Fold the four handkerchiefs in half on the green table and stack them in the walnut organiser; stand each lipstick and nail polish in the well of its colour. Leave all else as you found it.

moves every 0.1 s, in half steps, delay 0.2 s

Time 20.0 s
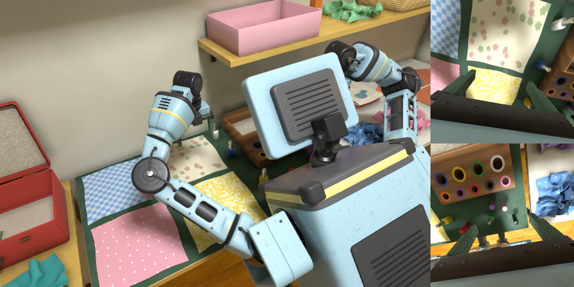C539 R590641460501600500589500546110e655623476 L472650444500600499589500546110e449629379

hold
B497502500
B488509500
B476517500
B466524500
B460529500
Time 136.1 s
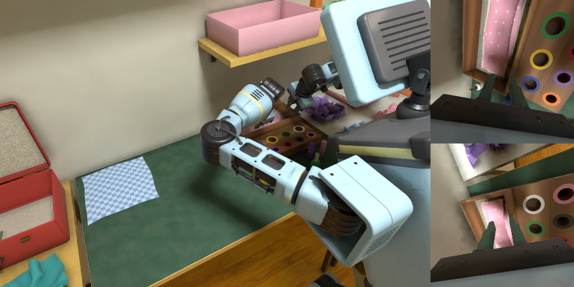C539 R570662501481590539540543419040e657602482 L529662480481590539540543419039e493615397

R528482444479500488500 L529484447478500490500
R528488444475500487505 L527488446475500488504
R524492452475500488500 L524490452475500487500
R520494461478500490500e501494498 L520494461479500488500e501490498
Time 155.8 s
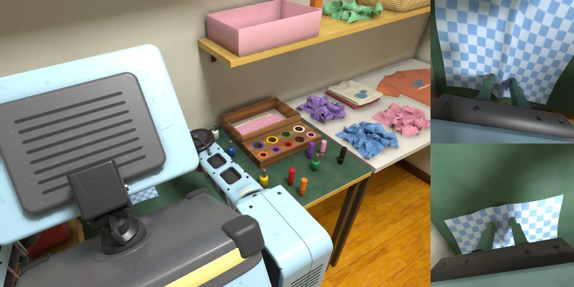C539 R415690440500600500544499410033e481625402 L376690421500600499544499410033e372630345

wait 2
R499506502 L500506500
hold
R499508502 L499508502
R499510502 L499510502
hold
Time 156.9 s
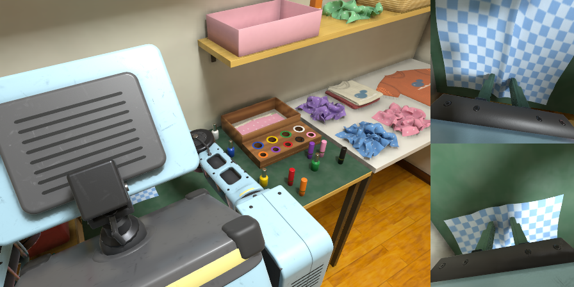C539 R415690440500600500544500410029e481625401 L376690421500600500544500410029e371630345

R499510502500500500495 L499510502498500499497
hold
R499510502500500500495 L500510500500500500495
hold
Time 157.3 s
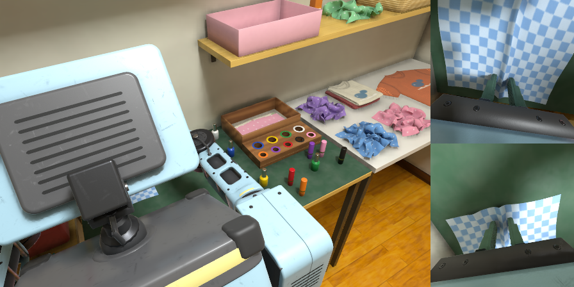C539 R415690440500600500544500410024e480625401 L376690421500600499545499410024e372630345

R500510500500500500494 L501510498498500499494
hold
R499510502500500500495 L500510500498500499496
hold
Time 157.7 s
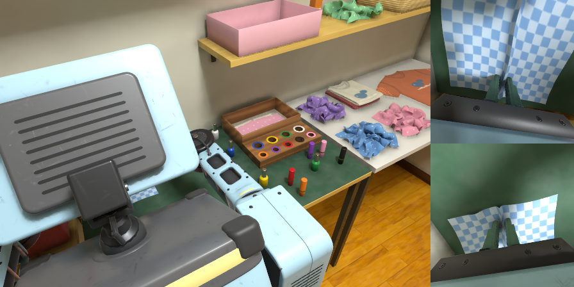C539 R415690440500600500544500410014e481625402 L376690421500600499544499410014e372630345

L500510500498500499497
hold
R499510502500498500497 L500510500498500499497
R499510502500498500505
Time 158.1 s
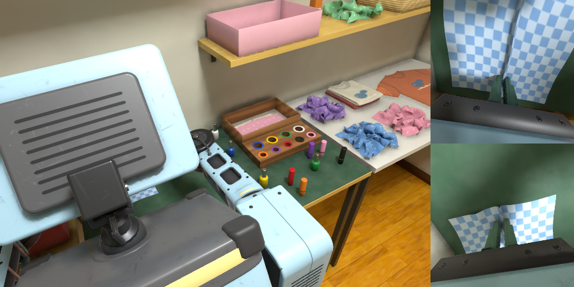C539 R415690440500600500544500410010e481625401 L376690421500600499545499410006e372630345

R499510502500500500495
hold
hold
hold
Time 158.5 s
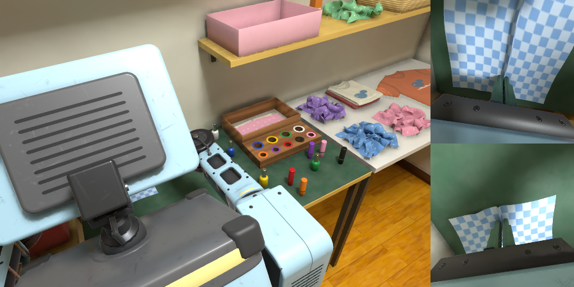C539 R415690440500600500544500410004e481625401 L376690421500600499544499410002e372630345

R499512502
hold
R499510502
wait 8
L500512500
hold
L500510500
R499512502
hold
R499510502
hold
L500512500
hold
L500510500
hold
hold
hold
hold
hold
hold
R499512502
L500512500
R499510502
L500510500
hold
hold
hold
hold
hold
L500512500
hold
R499512502 L500510500
hold
hold
R499510502
L500512500
hold
L500510500
hold
hold
hold
hold
hold
hold
hold
R499508502 L500508500500500500500
R499502502 L500502500502500501500
R499492502504500502500 L500492500504500502500
R499480502505500504500 L500480500505500502500
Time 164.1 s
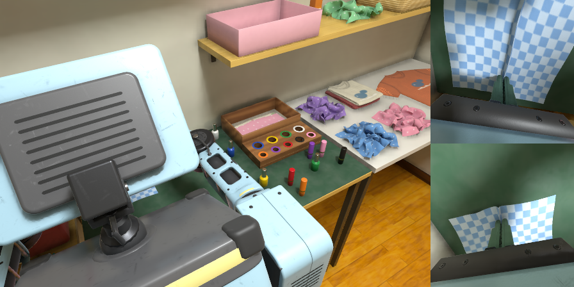C539 R415690440500600500544500410002e481625401 L376690421500600499544500410002e371630345

R500468500506500505500 L498466499508500502500
R499462497511500505500 L501460498510500502500
R501460498513500506500 L501460498513500506500
R503458499512500508500 L503460499515500507500
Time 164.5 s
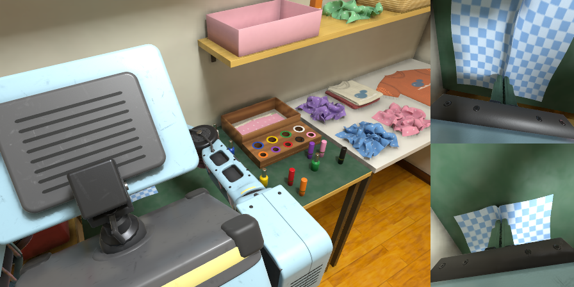C539 R415686440498600503544503410002e484622403 L376686421498600503544504410002e368628343

R503458497514500508500 L503460497516500507500
R504460495518500508500 L504458495518500508500
R507462494518500508500 L505460494517500510500e471476478
R507462494517500510500 L507462494517500510500
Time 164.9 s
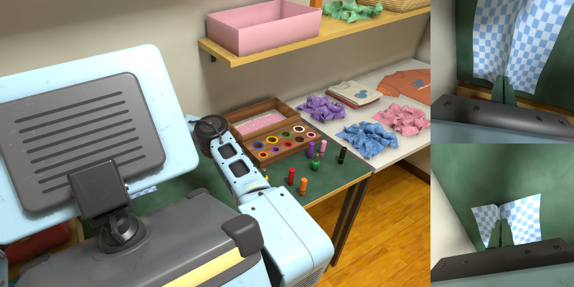C539 R416676440492599515543517412002e493614407 L377676421493598516544517412002e358624337

R509464495518500508500 L507464494518500508500
R507466494518500508500 L507466494516500507500
R507466494518500508500 L507466494518500508500
R509466495518500508500 L509466495518500508500
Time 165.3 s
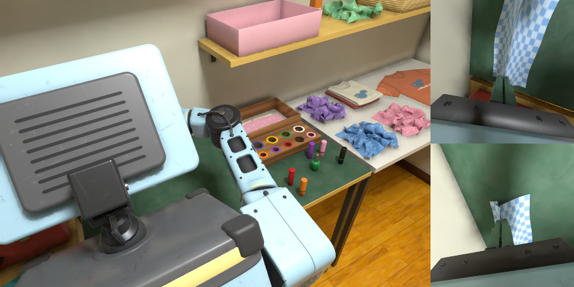C539 R417668438486595528542532415002e501609408 L378668419486595529542532415002e353620333

R510470493518500508500 L508470493516500507500
R509476491516500507500 L509474491516500509500
R508486488512500508500 L508486488512500508500
R508498486508500506500 L508498486509500504500
